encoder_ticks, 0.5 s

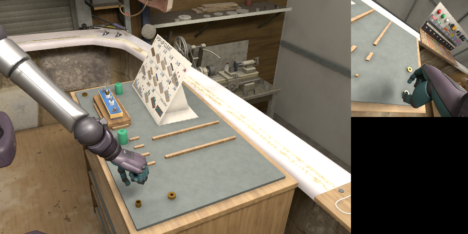R joints 56 37 9 93 38 22 -64, 482 -384 87, 0 1 -100, 95 -31 0, 16, tips 15 25 124, 15 69 125, 6 43 74, -10 40 66, -22 39 59. Torso joints 705. Base. Camera 266 -1140 792, 36 77 -52, 91 -42 0
2689,2470,2152,3111,2478,2304,1318,16,15,25,124,15,69,125,6,43,74,-10,40,66,-22,39,59,705,0,0,2048

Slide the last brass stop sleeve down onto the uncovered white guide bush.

2715,2518,2154,3069,2482,2294,1303,16,15,25,124,15,69,125,6,43,74,-10,40,66,-21,39,59,705,0,0,2048
